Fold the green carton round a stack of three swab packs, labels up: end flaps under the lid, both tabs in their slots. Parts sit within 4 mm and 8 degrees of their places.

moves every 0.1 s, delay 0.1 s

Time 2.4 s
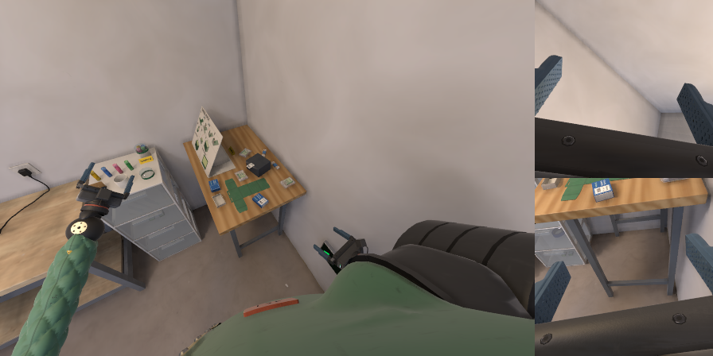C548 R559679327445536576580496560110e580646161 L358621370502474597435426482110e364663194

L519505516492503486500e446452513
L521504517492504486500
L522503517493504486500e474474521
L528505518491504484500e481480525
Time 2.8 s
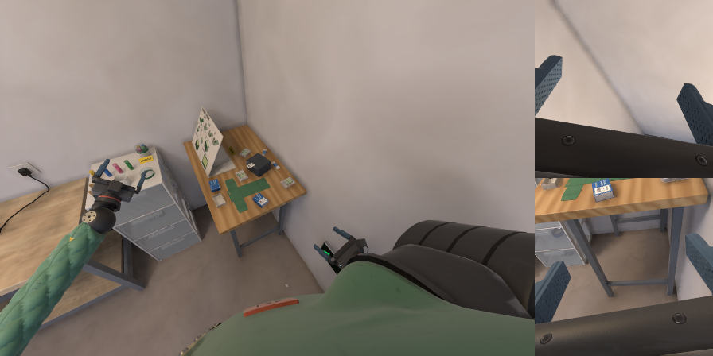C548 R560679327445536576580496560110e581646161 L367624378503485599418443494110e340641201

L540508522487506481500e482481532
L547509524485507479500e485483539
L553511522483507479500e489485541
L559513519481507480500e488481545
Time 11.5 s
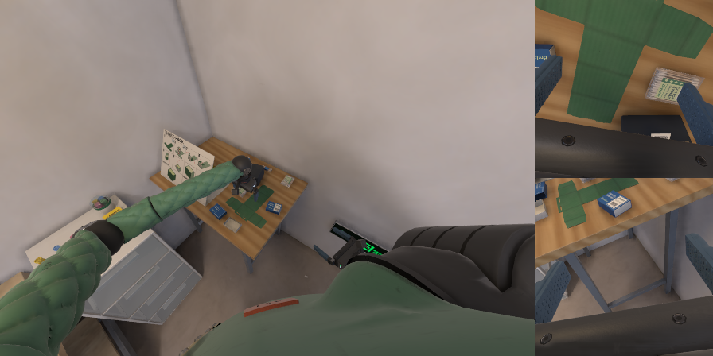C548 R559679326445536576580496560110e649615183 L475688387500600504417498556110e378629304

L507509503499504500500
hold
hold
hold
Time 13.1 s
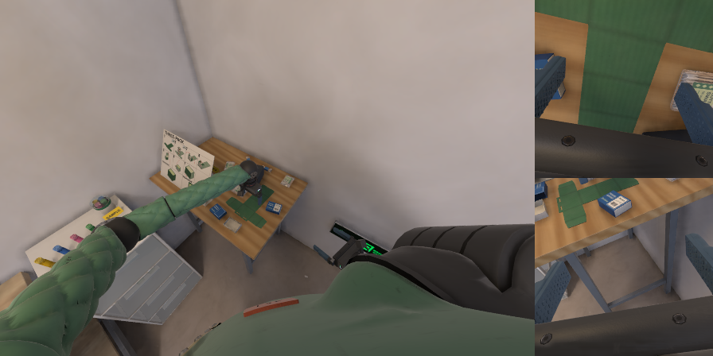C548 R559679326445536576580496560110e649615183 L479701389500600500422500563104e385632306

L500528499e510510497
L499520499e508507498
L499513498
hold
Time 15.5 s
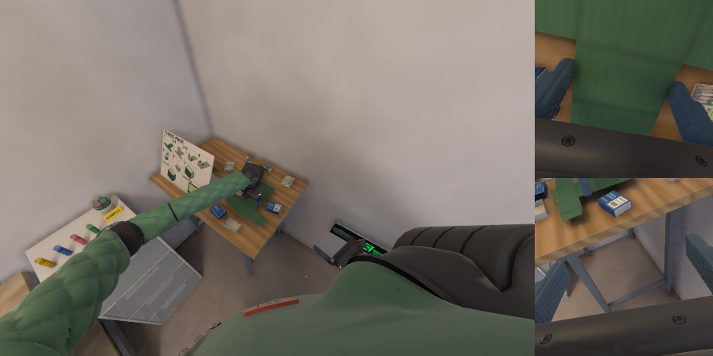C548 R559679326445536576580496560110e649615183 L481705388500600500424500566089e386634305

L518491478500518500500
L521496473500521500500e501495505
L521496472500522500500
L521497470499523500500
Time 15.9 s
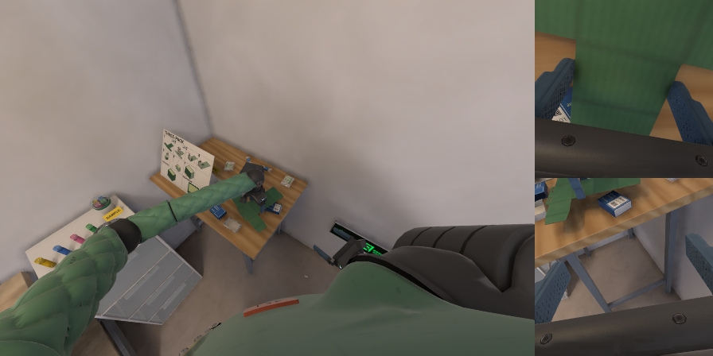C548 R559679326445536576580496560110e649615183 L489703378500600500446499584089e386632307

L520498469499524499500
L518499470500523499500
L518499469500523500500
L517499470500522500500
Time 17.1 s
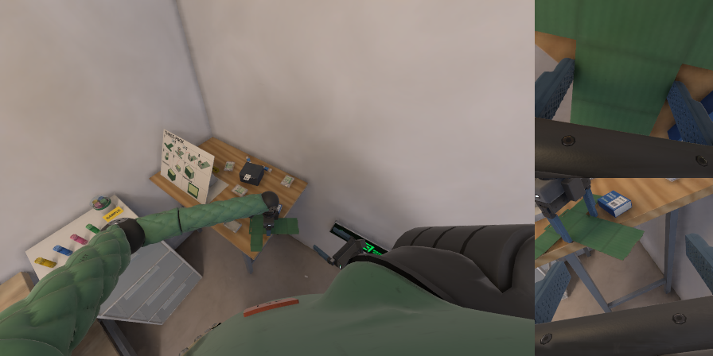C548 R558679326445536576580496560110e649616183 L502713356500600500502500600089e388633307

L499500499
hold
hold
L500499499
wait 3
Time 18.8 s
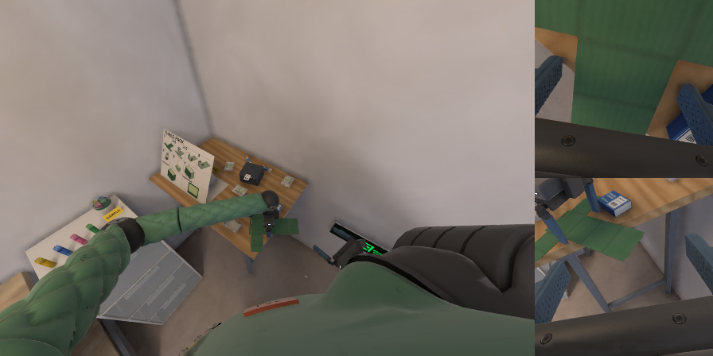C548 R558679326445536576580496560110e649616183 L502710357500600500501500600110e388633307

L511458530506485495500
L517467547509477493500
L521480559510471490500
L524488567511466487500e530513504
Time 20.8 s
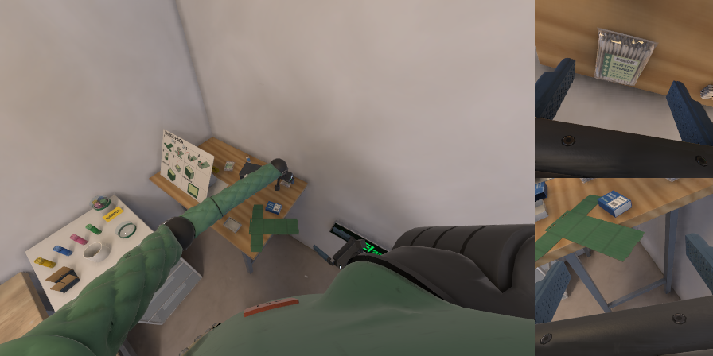C548 R558679326445536576580496560110e648616182 L528702425525588541415500552088e426641313

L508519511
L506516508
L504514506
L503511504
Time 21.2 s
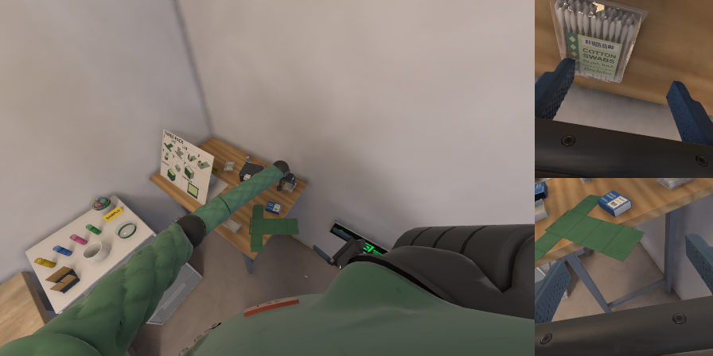C548 R558679326445536576580496560110e648616182 L531708429526587541415500553088e432641314

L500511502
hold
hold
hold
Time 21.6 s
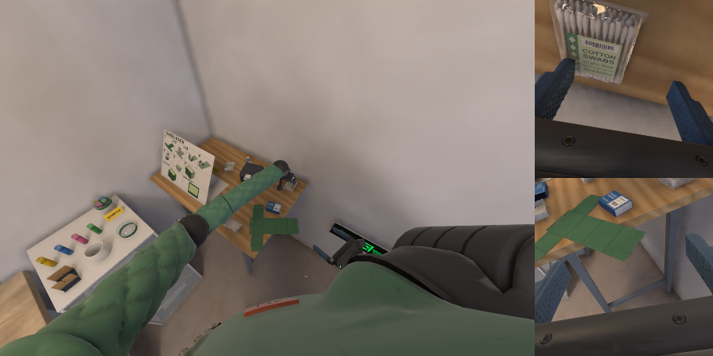C548 R558680327445535576580496560110e649616184 L532709431528587540415503553088e435641316

L499502500e503496504
L499494498
L501491488502499504500
L503490476502499504500
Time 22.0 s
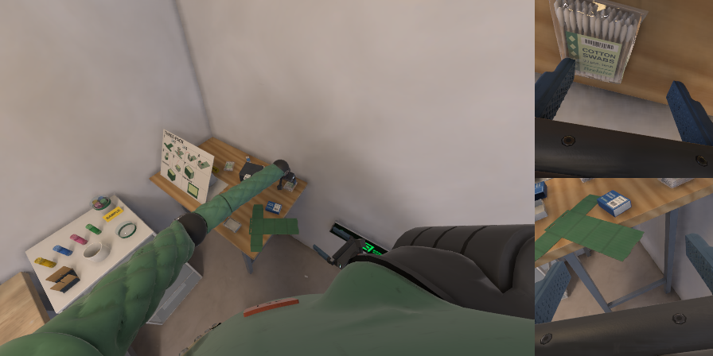C549 R558680326445536576580497560110e648616182 L532707428526588540415501553088e433640314

L503495470502499503500
L504502474502500502500
L504511487
L505515501
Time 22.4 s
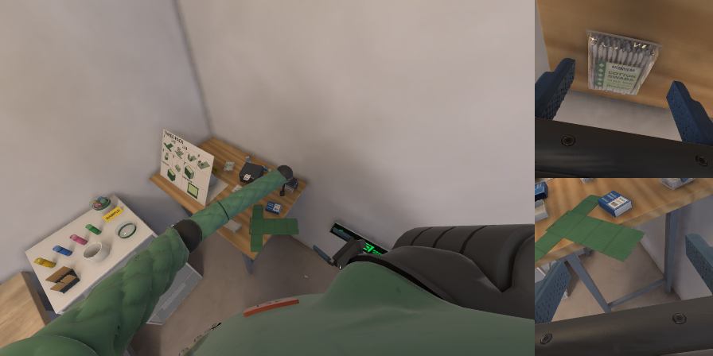C548 R558679326445535576580496560110e648616182 L534708419523587543415497552088e429644311

L505516508
L503514507
L501509503
L501499499
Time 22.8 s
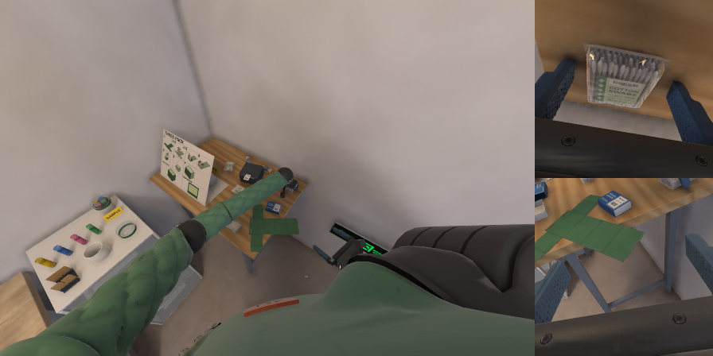C548 R558680326445536576580496560110e648616183 L535712421524588542415498553088e432644311

hold
L501498499
hold
hold
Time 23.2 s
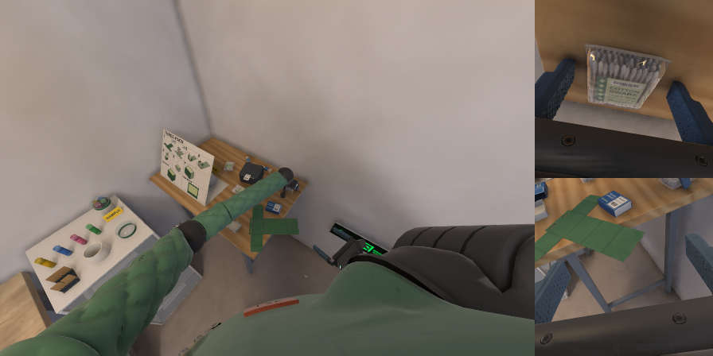C548 R558679326445536576580496560110e648616182 L535712421524588542415498553088e432644311

L500498499500500500464
hold
R499498499
hold
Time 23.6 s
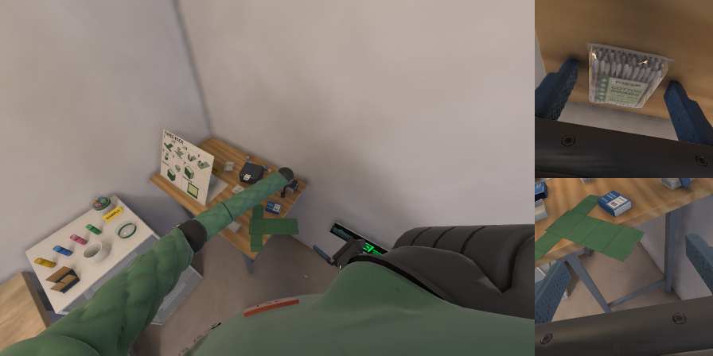C548 R558679326445536576580496560110e648616182 L535712421523588542415498552060e433644311

hold
hold
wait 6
L499494499
L499484498
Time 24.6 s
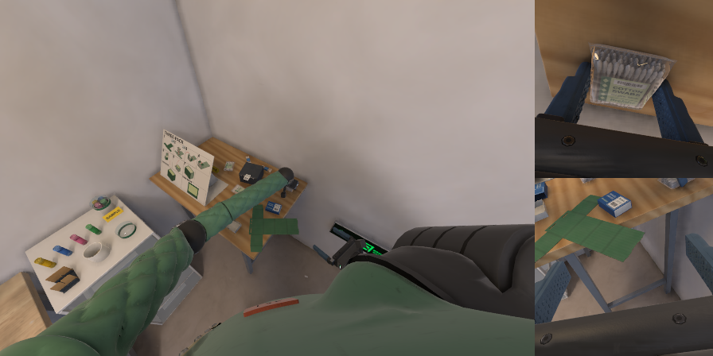C548 R558679326445536576580496560110e648616182 L535712421523588542415498552057e432644311

L494474490500499500500
L484470476500497500500
L474473461500494500500
L467483449499491500500e459516475
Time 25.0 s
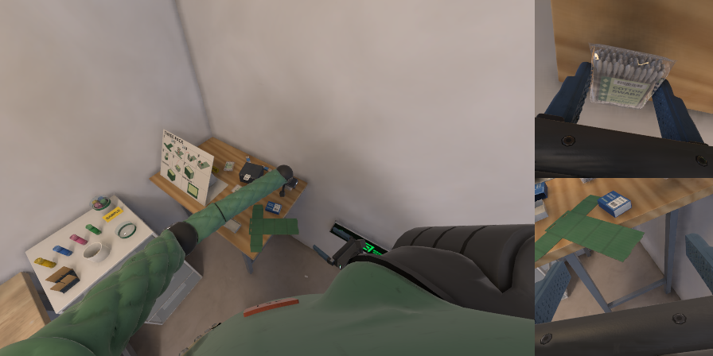C548 R558679326445536576580496560110e648616182 L529701412521588543413497549057e420647307

L463493443498488500500e460519469
L462497441499486500500e462521464
L463499442499485501500e467522461
L462500442499485501500e469521459
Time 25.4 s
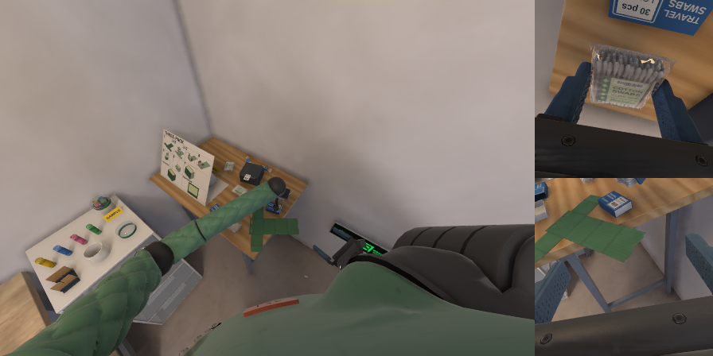C548 R558679326445536576580496560110e649616183 L514699389513588545405498531057e404656292

L462500442500485500500e470519457
L462500442500485500500e471517456
L462500442501486500500e472515455
L464499444501488500500e473512455
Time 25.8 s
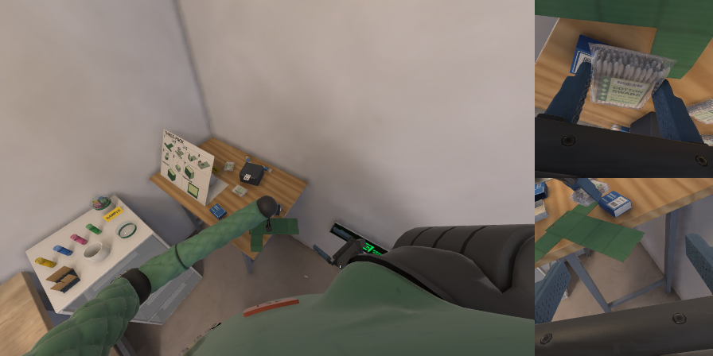C548 R558679326445536576580496560110e649616183 L500699368505588547401498513057e393661278

L469499452501491500500e477508461
L477500465500494501500e483504472
L486501478e490502484
L495500491500499500500e497501494
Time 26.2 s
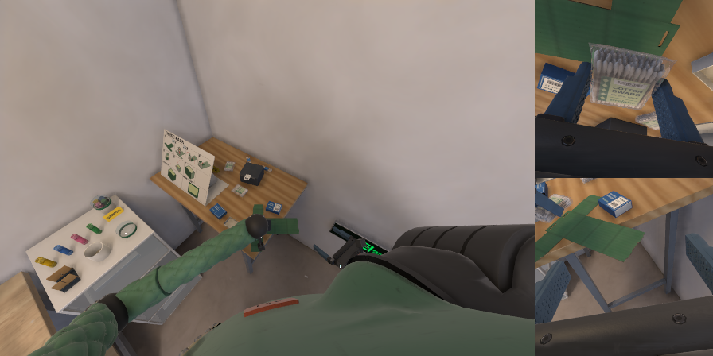C548 R559679327445536576580496560110e650616184 L489699351499588548400498502057e383665262

L498499497500499500500e499501499
hold
hold
L499505503
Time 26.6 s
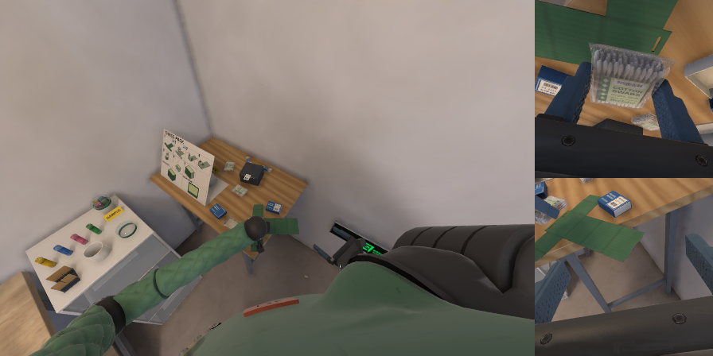C548 R559679327445536576580496560110e649616184 L488699350498588548400497501057e381665260

L498511509
L498516514
L498518516
L499519513
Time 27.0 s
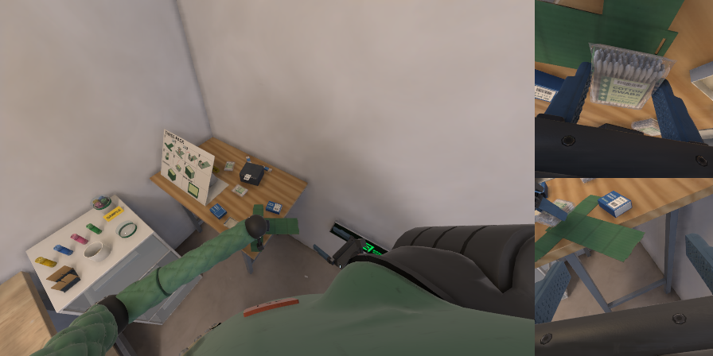C548 R559679327445536576580496560110e649616184 L488704355498588548400497501057e383666261

L499516507e504500502
L499512502e502500501
L499508500e502501500
Le502501500
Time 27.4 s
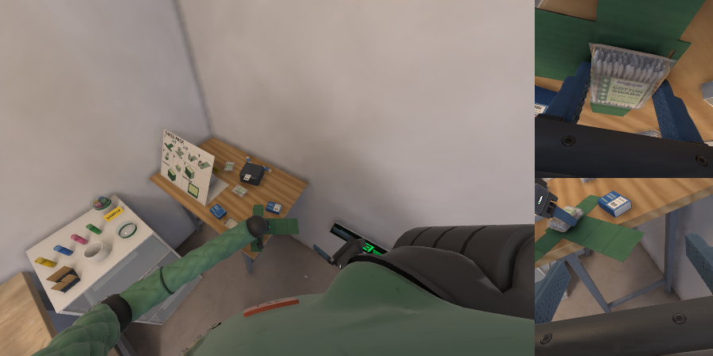C548 R559679326445536576580496560110e649616184 L487711358498588548400497501057e384666261

L500500499500499500500
hold
hold
L499500499500500500540
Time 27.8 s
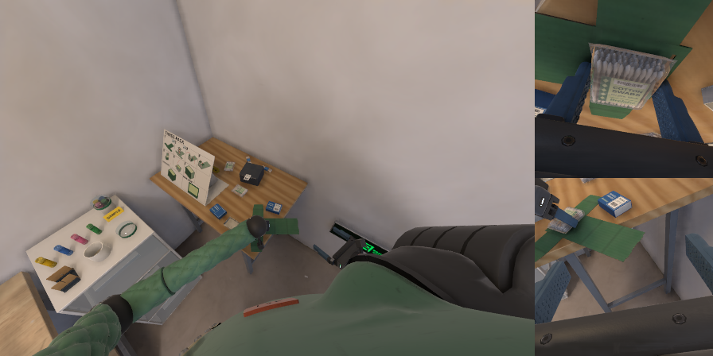C548 R559680327445536576580496560110e649616184 L488712358498588548400497500057e385666261

L499500499500500500540
L500499498500500500540
L500500498500500500526
hold
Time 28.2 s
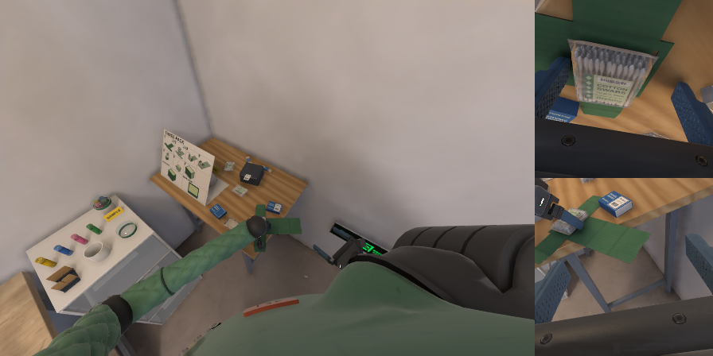C548 R559680327445536576580496560110e649616184 L488712358498588548400498500107e385666261

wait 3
L500498499
L500491498
L498481498
L492471504500502500500e490490511
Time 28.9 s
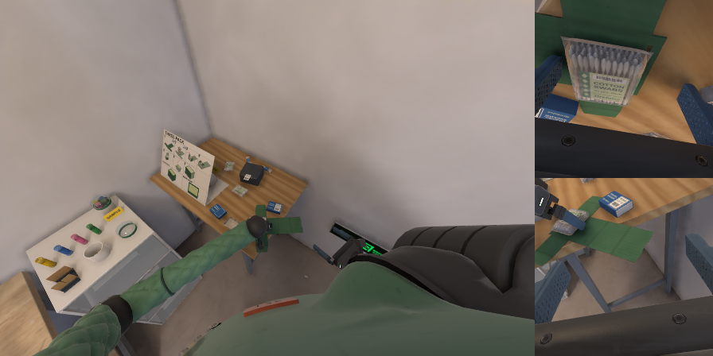C548 R559680327445536576580496560110e649616184 L488711357498588548400498500110e384666261

L484466514500504500500e483484517
L474475530499509500500e477477521
L467488542497514500500e474472523
L465494547497518500500e473468524
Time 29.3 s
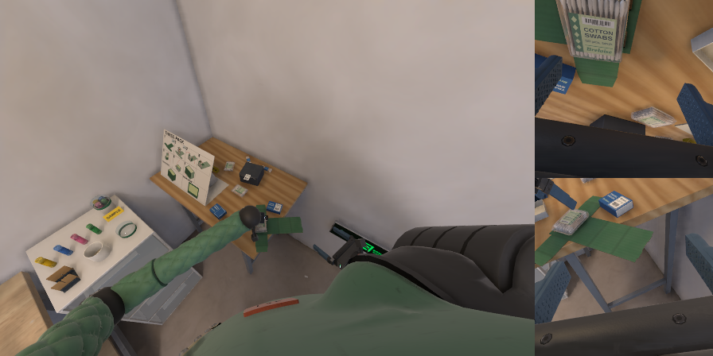C548 R558679327445536576580496560110e649616184 L481700364501588548400498507110e377660267

L465496547498521499500e473467524
L466495547499521499500e475467523
L466495546500520499500e480468523
L468495543501518499500
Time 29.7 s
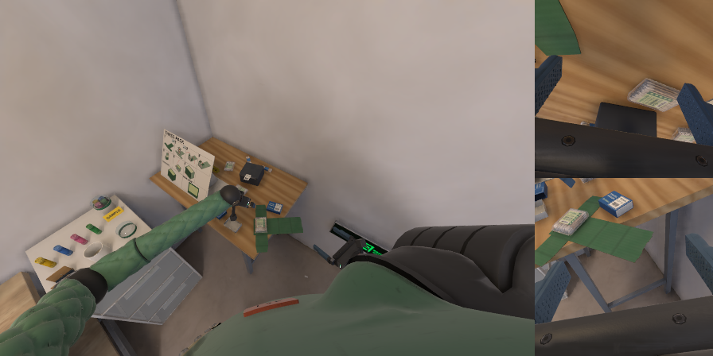C548 R559679326445536576580496560110e650615183 L466698387516590542408499538110e365643278

L470495539501515498500
L477496530501510499500
L484496520501505499500
L493498508500502500500
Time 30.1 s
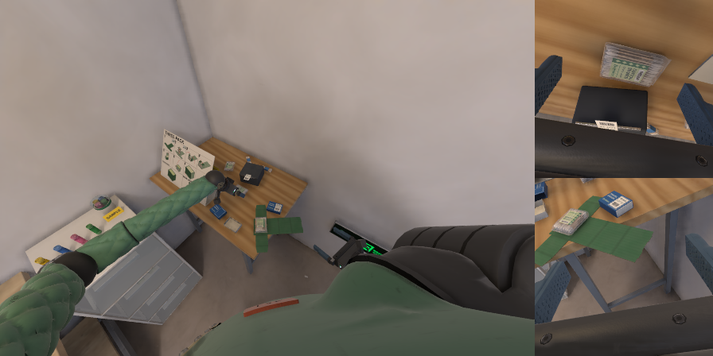C548 R559679326445536576580496560110e650615183 L456697401525589539416500555110e362637283

hold
hold
hold
hold
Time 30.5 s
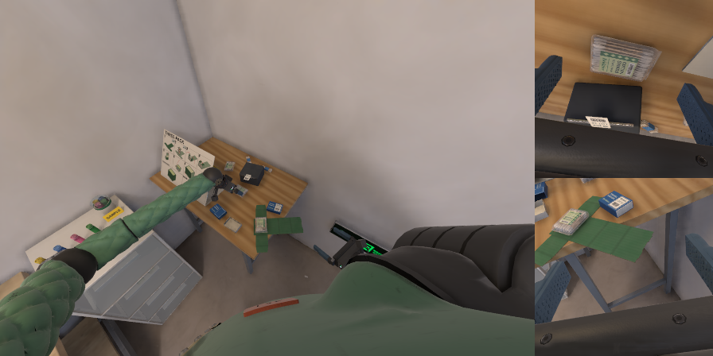C548 R559679326445536576580496560110e650615183 L454697404526589538417500556110e362636284

L503505505
L508512511
L511518515
L510521516500499500500
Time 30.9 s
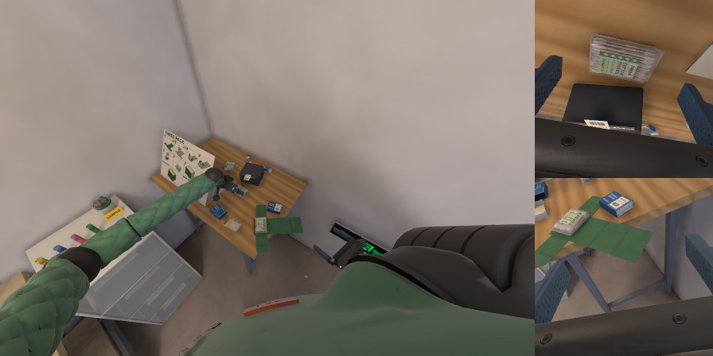C548 R559679326445536576580496560110e650615184 L456701407526589538417500556110e367637288

L509521512
L506519509
L503513505501500500500
L502508503
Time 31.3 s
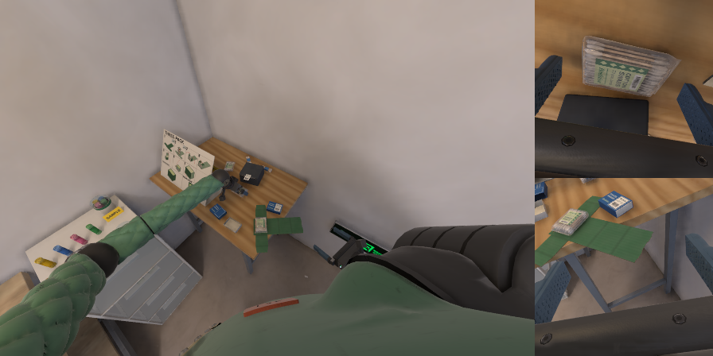C548 R559679326445536576580496560110e650615183 L459709412525589538417500556110e373640290

L501503500
L500500499
hold
hold
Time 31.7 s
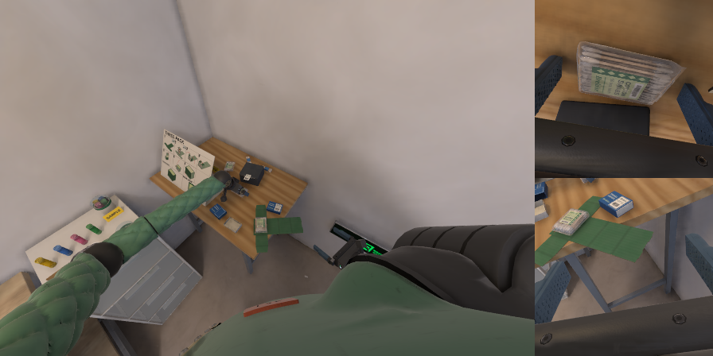C548 R559679326445536576580496560110e650615183 L460712413525589538417500556110e375641291

R494499506 L499499499500500500468
R486499515
R475499528499499498500
R466500538498498496500e443575512
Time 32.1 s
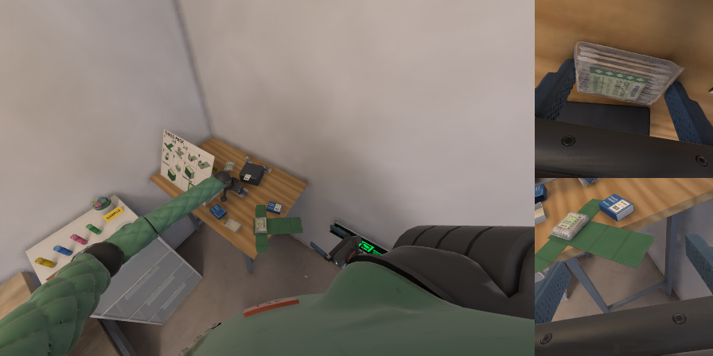C548 R553680333445536575580496560110e639629183 L460712413525589538417500556083e374641291

R462500544498497495500e444576528 Le501498504
R462501546497496494500e450570542 L500498499
R460501548496495493500e454564554
R461501546496495492500e462555563 L501497499
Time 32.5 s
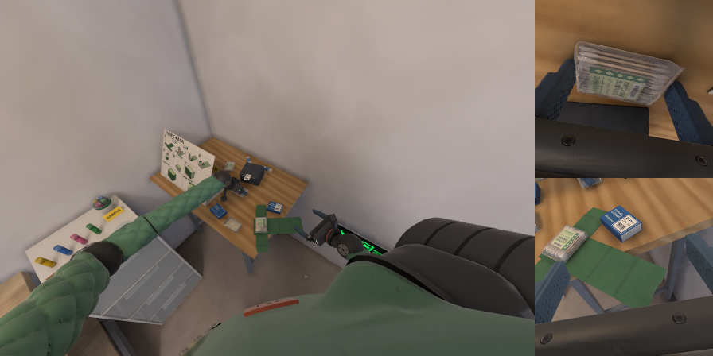C548 R538681353444544570576492565110e619658198 L461712413525589538417500556083e375640291

R460501547496494491500e467549572 L500490499
R460501546495493491500e473541577 L500482497
R459500546495493491500e476533583 L504472487500503500500
R459500547495492491500e466530582 L510468474499508501500
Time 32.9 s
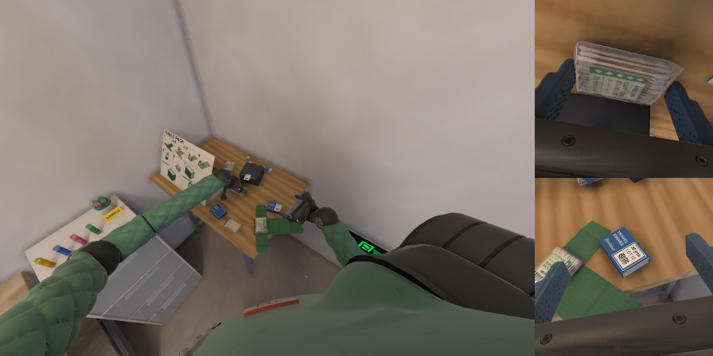C549 R523682371444554563569488571110e609672220 L461707412525589538417500556083e374639290

R459501546495491491500e455527579 L515474458498517502500
R458500546494491491500e460519582 L519483446497526503500
R458500546494491491500e470510587 L523489439497533502500
R461500546495490491500e476501585 L524490440498535500500
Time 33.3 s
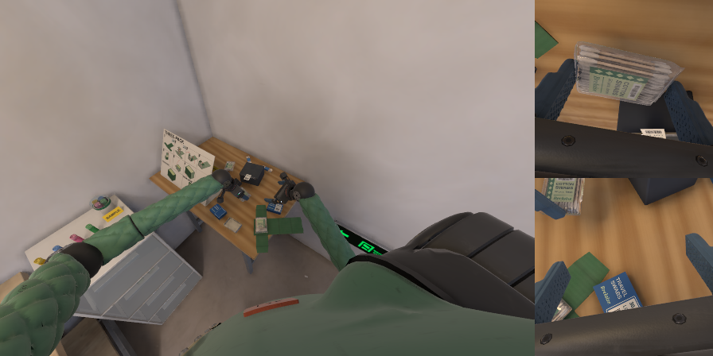C549 R504683393445567550556486581110e593683260 L469698391533591526441499581083e364633287

R460501548495489492500e473496586 L525492438499537499500
R460500547494489492500e470491583 L523492439499535498500
R460500545494490493500e467487578 L520492445499529497500
R460499545495490494500e464483573 L517492453500522496500
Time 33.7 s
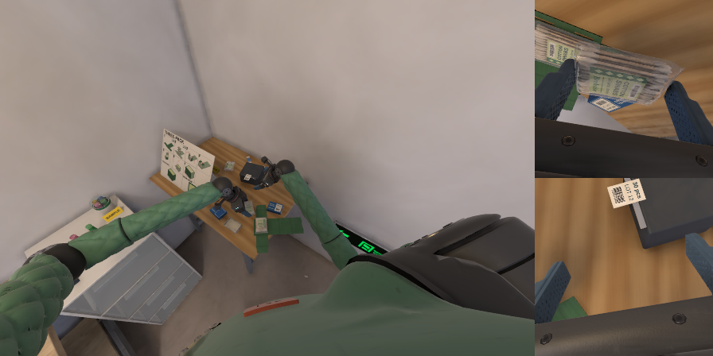C549 R489684411447576537543487589110e585681286 L477695369542591508481500598083e359630284

R459499546495489494500e461480571 L513495464500516497500
R460499545495490495500e459476567 L509497476500509498500
R460500545495491495500 L505497486500504499500
R460500546495491496500 L502498493
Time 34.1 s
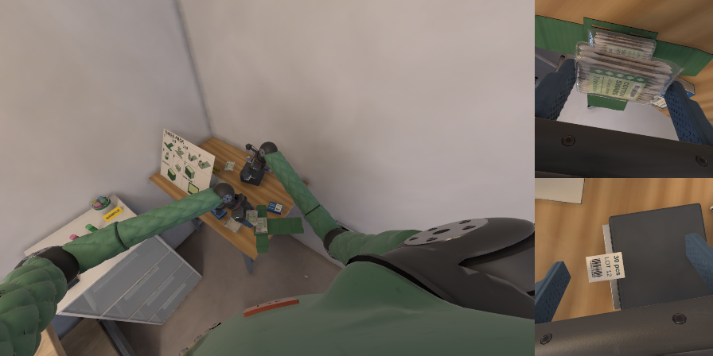C549 R472685432449583522528492596110e571673314 L483693356546589500500500600083e357629282

R460502545496491497500
R461504546496492497500
R461509544497493497500
R466513539498494498500
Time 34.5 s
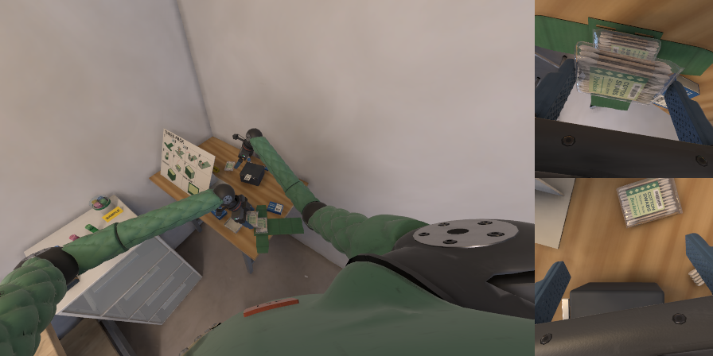C549 R454688454451587508514498599110e547655342 L483693355546589500501500600083e357629281

R475514528499496499500
R484511518499498500500
R493507507
hold
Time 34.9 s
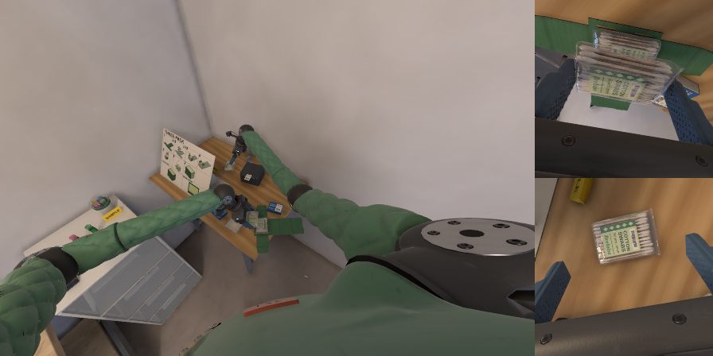C549 R446693463452587504509501600110e536646350 L484693354546589500501500600083e357629280

hold
hold
hold
hold
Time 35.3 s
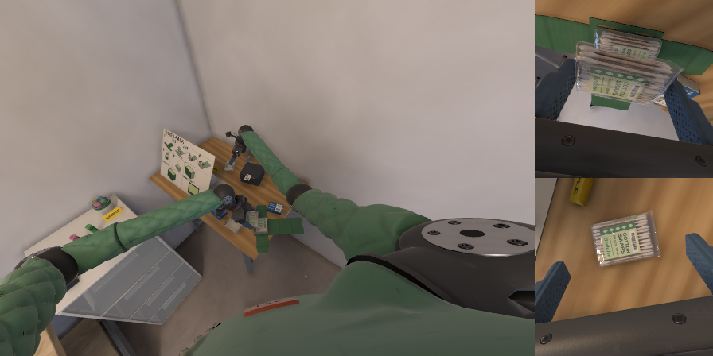C549 R446694463452587504509500600110e536646350 L483693354546589500501500600083e357629281

hold
R500497499 L501499499
hold
L501499499
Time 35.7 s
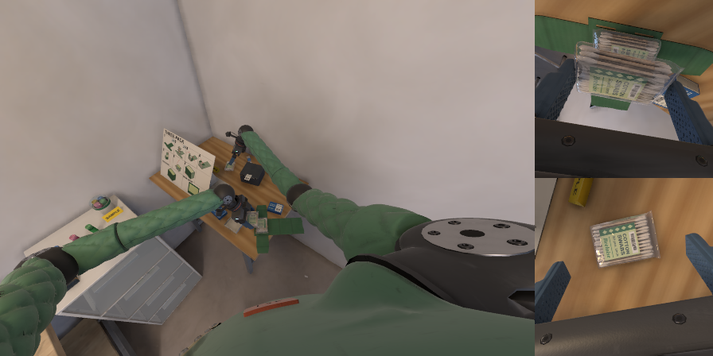C549 R446693463452587504509500600110e536646350 L484693354546589500501500600083e357629281

hold
hold
R499508498e492490508 L507504499
R497518498e488490509 L515510498500499500500
R495525499 L521516498500498500500
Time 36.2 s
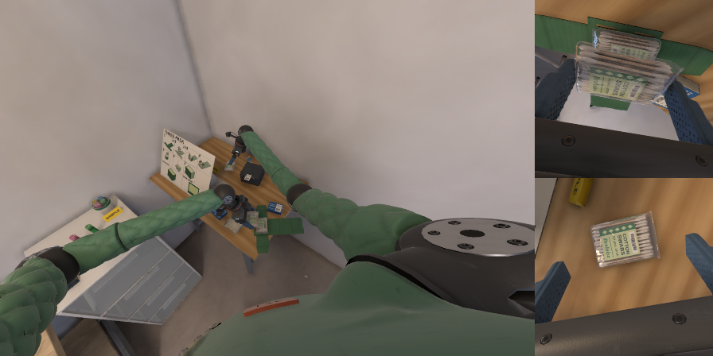C549 R445696463452587504509500600110e536646350 L486695354546589500501500600083e359631282

R491527499500499500500 L523519498501497500500
R490525499 L520519498
R490519499 L514516498500498500500
R492513498 L507513498
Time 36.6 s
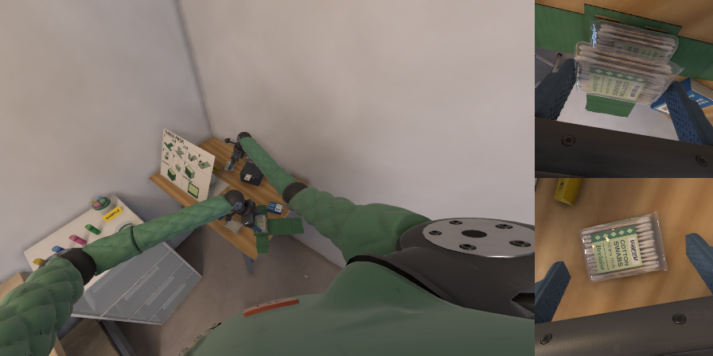C549 R441707463451587503508501600110e529644350 L494703354546589501498500600083e366637283

R495508498 L502510498
R498503499 L500504498
L500500499
L500499499
